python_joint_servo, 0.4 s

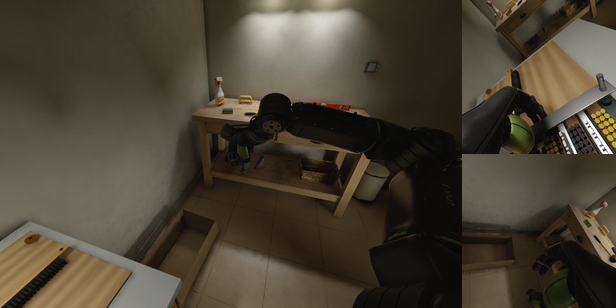R joints 110 69 -92 118 76 -77 51, 467 -284 262, -1 0 -100, 100 0 -1, 30, tips 15 24 124, 24 69 125, 6 69 125, -10 40 66, -21 39 59. L joints 82 100 -99 110 114 -47 -49, 344 421 77, -2 0 -100, -71 71 1, 18, tips 14 -30 124, 24 -63 125, 5 -64 126, -10 -43 56, -22 -42 51. Torso joints 446. Base. Camera 99 -44 586, 73 -42 -54, -50 -87 0
right.servo_j([1.912, 1.203, -1.605, 2.063, 1.322, -1.348, 0.890])
right.gripper.move(0.030)
right.move_thumb(0.015, 0.024, 0.124)
right.move_index(0.024, 0.069, 0.125)
right.move_middle(0.006, 0.069, 0.125)
right.move_ring(-0.010, 0.040, 0.066)
right.move_little(-0.021, 0.039, 0.059)
left.servo_j([1.434, 1.747, -1.724, 1.915, 1.988, -0.820, -0.861])
left.gripper.move(0.018)
left.move_thumb(0.014, -0.030, 0.124)
left.move_index(0.024, -0.063, 0.125)
left.move_middle(0.005, -0.064, 0.126)
left.move_ring(-0.010, -0.043, 0.056)
left.move_little(-0.022, -0.042, 0.051)
torso.move(0.446)
base.move(0.000, 0.000, 0.000)

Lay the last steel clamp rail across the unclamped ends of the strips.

right.move_thumb(0.015, 0.025, 0.124)
left.servo_j([1.439, 1.752, -1.703, 1.913, 1.978, -0.835, -0.824])
left.gripper.move(0.032)
left.move_thumb(0.014, -0.022, 0.124)
left.move_index(0.024, -0.069, 0.125)
left.move_middle(0.005, -0.069, 0.125)
left.move_ring(-0.010, -0.041, 0.060)
left.move_little(-0.022, -0.041, 0.055)
